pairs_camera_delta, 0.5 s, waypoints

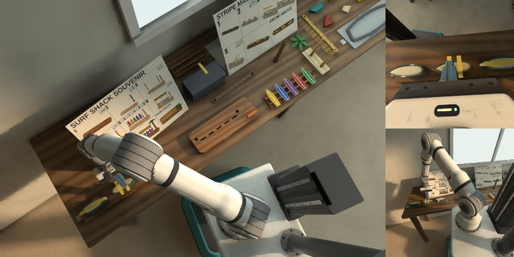R -269 213 1102, 33 69 65, -82 55 -17, 0. Base. Camera 1184, -1 -30 -96

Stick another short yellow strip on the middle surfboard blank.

position x=-1 y=-3 z=+2 | base forward=+0 left=+0 turn_left=+0.0
